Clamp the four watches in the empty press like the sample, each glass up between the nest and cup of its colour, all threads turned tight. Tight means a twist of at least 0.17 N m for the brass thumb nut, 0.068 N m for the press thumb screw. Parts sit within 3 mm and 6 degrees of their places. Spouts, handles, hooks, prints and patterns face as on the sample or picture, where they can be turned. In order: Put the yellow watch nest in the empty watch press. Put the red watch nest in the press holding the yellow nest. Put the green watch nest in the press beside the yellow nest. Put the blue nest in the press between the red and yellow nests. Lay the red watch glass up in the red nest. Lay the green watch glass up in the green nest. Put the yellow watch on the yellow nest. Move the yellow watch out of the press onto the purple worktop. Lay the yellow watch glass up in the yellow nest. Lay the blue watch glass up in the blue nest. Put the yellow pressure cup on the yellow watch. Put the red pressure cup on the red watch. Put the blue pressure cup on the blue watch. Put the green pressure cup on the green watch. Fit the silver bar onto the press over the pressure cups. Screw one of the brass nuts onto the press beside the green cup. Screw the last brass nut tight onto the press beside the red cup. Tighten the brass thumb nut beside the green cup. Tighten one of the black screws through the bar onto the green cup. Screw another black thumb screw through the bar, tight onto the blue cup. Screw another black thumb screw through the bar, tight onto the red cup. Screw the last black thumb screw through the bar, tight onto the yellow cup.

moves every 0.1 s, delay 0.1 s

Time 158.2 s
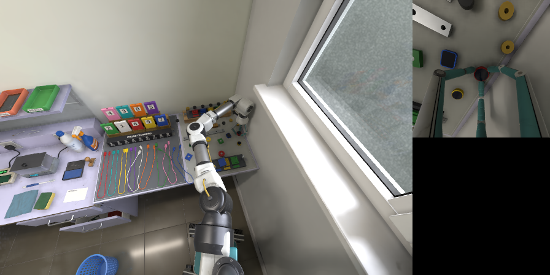C556 R562744425504600501598496520035t500477699i521512699m478513699e486671372 E416556

hold
Rm510494497
Ri490494497
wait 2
R498496496
R494493491500501500500
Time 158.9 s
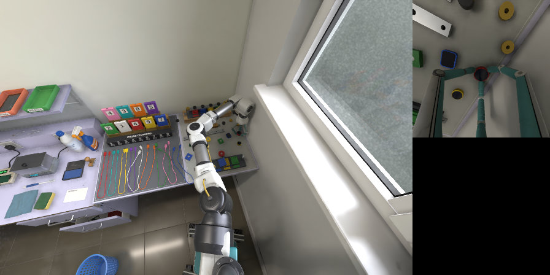C556 R562744425504600501598496520034t500478699i520512699m479512699e486671372 E416556

R484486480499503501500
R473481468499504501500
R462476455499505501500
R453475446499506501500
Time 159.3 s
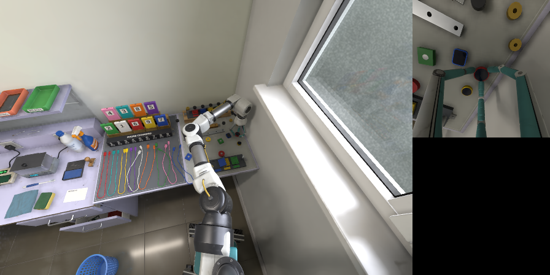C556 R555740417503600501599497516034t500478699i520512699m479512699e476672369 E416556

R448478441499506502500
R446484438498506502500
R446490438498506502500
R446495437497506502500e443491463
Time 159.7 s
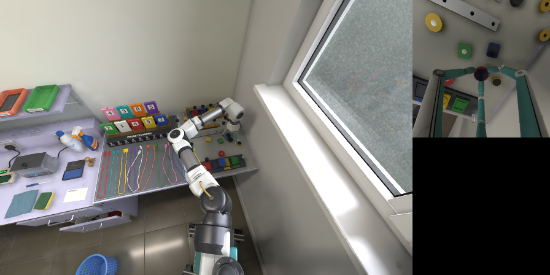C556 R539734399502600500599498510034t500478699i520512699m479512699e458673359 E416556

R446497438498507502500
R446498437497507502500
R446499438498506502500
R446499438497506502500
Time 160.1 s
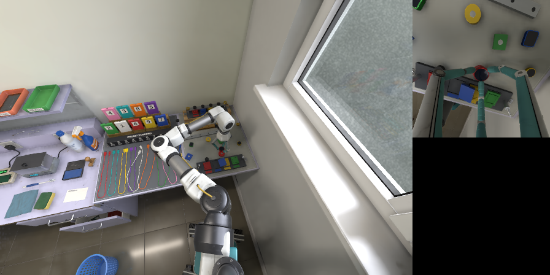C556 R522734380500600498600500503034t500478699i520512699m479512699e440671345 E416556

R448499439498506502500
R451499443498506501500
R460501452498506501500
R470502464
